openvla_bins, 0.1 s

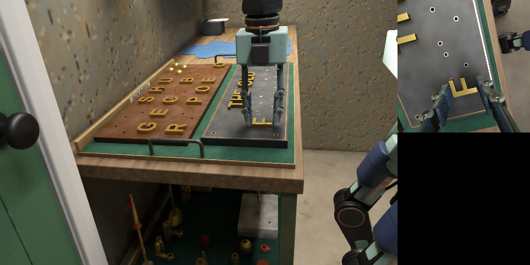R 137 -35 696, 9 89 45, 96 3 -26, 45. Base. Camera 1202, -9 -89 -46

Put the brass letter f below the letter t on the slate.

128 128 128 128 128 128 94 128 128 128
